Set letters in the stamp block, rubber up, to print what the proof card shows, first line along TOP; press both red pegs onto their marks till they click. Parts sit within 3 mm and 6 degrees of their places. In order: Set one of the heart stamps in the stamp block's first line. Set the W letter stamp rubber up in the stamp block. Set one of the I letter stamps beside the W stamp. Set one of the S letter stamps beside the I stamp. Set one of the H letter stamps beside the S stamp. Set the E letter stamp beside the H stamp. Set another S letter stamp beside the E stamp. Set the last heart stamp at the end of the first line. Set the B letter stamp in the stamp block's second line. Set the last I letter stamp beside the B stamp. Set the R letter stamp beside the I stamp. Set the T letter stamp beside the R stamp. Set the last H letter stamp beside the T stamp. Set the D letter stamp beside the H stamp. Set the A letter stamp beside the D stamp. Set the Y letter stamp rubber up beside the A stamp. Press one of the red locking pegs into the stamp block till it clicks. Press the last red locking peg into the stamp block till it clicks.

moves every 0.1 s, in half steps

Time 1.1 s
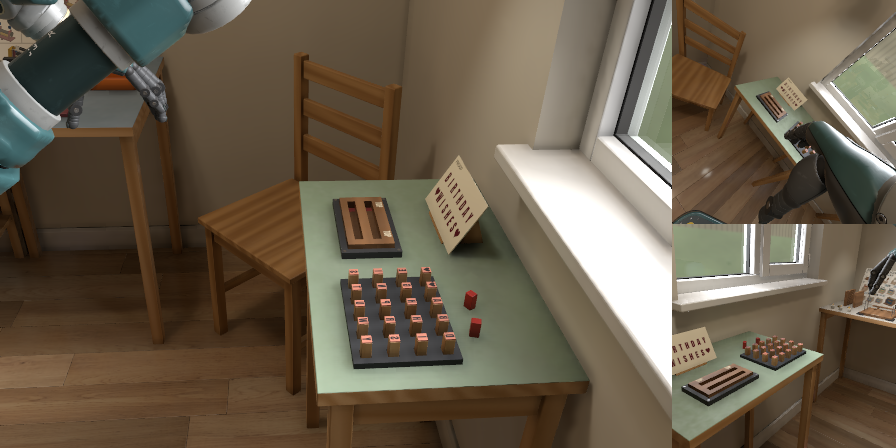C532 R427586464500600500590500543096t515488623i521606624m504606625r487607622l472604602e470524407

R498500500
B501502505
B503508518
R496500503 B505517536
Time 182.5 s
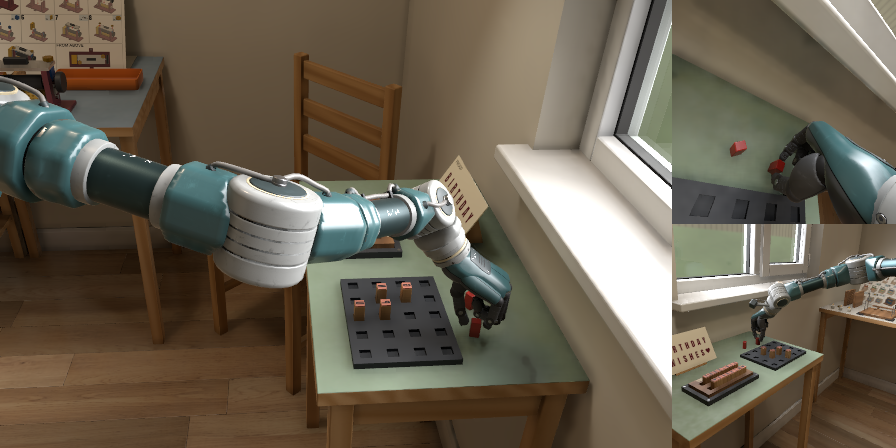C532 R564658441500600500598500481010t515529624i515565626m506543574r490540566l478539559e487582386

hold
hold
R496498501t500504500i501494500
hold
Rt500504500i501493499
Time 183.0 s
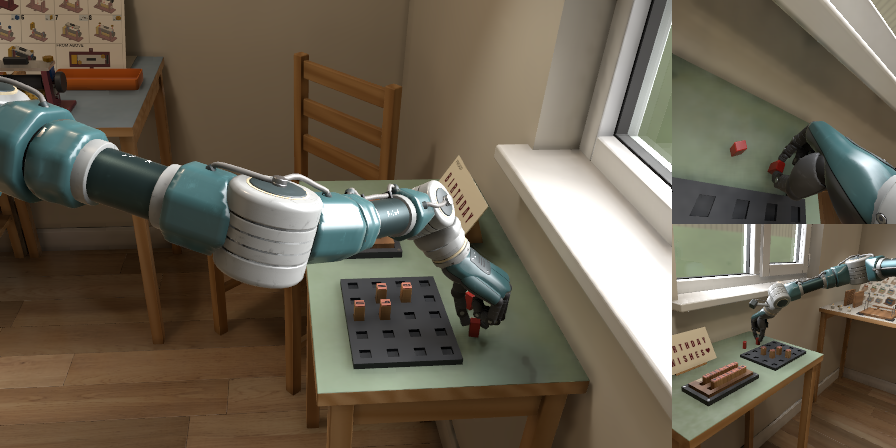C532 R564658441500600500598500481006t515532624i516561626m506543574r490540566l478539559e487582386

Rt500501500i500497499
Rt501503499i501495498m500500499
Rt501508497i501491497m500500497r500500497l501501498
R498488500t501509498
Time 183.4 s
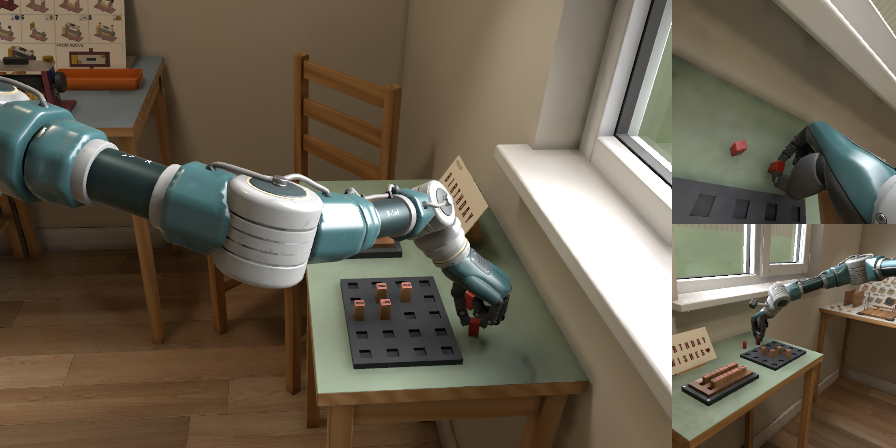C532 R564658441500600500598500481004t515532624i516559625m506544572r490540564l479539558e487582386

R498474500m500500497r500500497l501501497
R497452505m500500497r500500497
R494432513m500500497l500500498
R489428534m500500497r500500497l500500498
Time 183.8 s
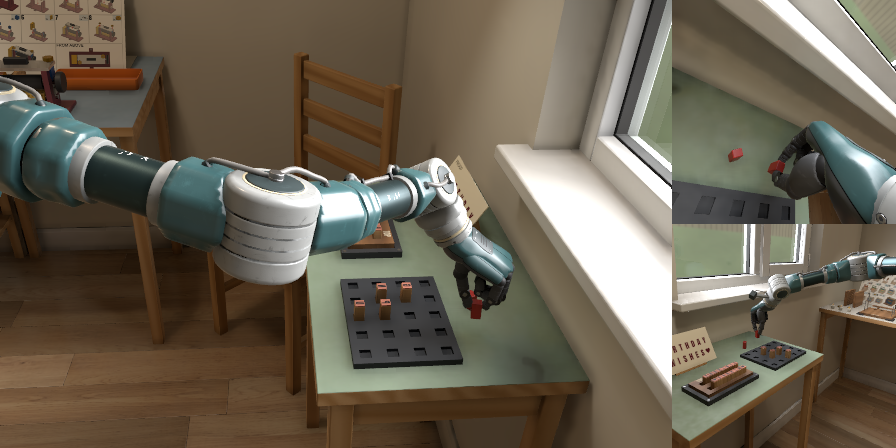C532 R563648443500600500598500481004t515532624i516559625m506544569r490540561l479540555e487580385

R479446562
R472470589m500500497r500501497l500501498e516496554
R468488602e518500570
R467494606m500500497r500501498l500501498e515504575
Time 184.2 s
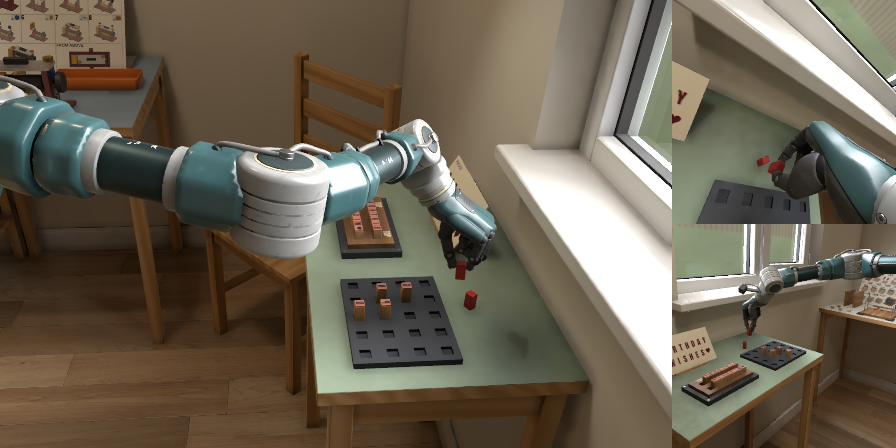C532 R558643461499600500598501482004t515532624i516559625m507544566r490541558l478541553e490579393

R465498606500498498500e514508583
R467498606500496498500m500501498r500501498l500501498
R465498608500492500500
R465498608500490500500
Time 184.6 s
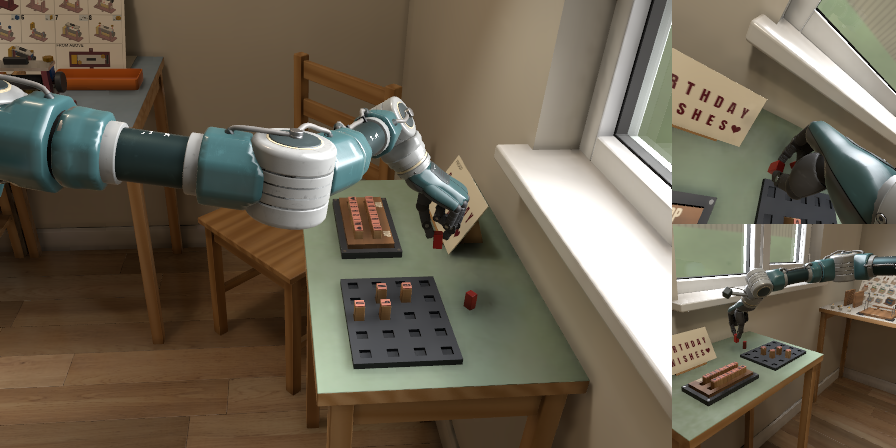C532 R552643483500600500599500485005t515532624i516559625m507545564r490542556l478542551e491580410

R465498608500488500500
R465498606500488500500
R461498605500486500500e488502585
R456498603500486500500e484500583
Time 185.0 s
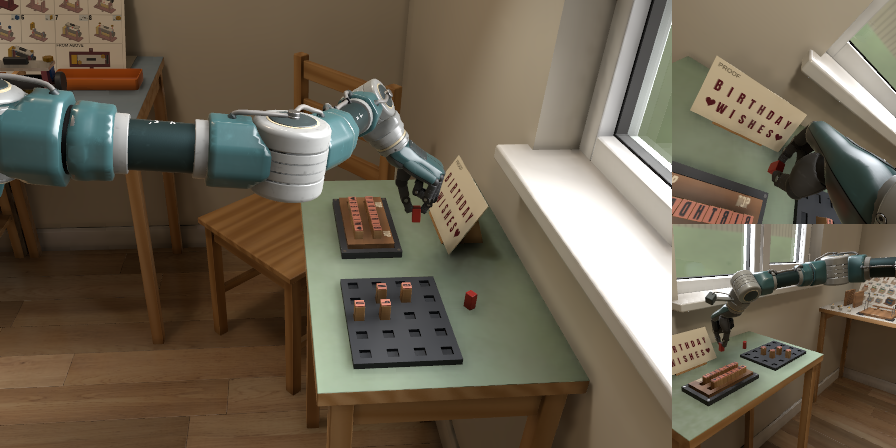C532 R544643504499600500600501494005t515532624i516559625m507545564r490542556l478542551e490582427

R452496600502486500500e481502580
R446498599502486500500e477506578
R441500595500486500500e473504577
R438502590500488500500
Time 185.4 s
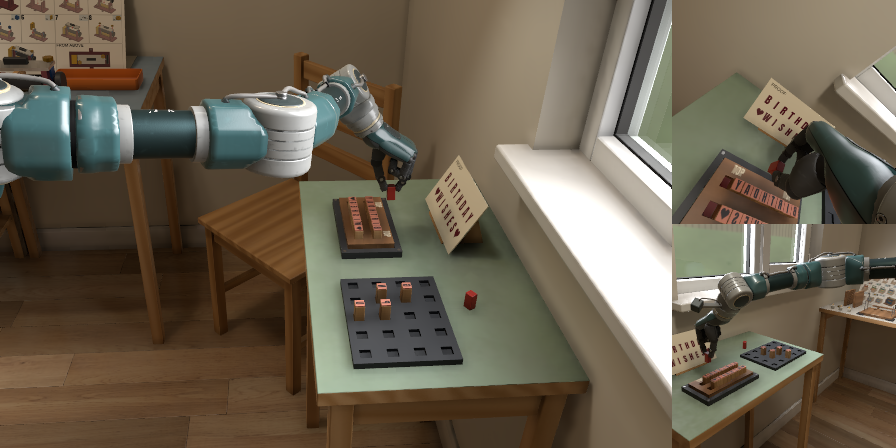C532 R534643524499600500600501504005t515532624i516559625m507545564r490542556l478542551e485582442

R441502581502490498500
R453514563502494498500
R465528539500496500500
R480538517
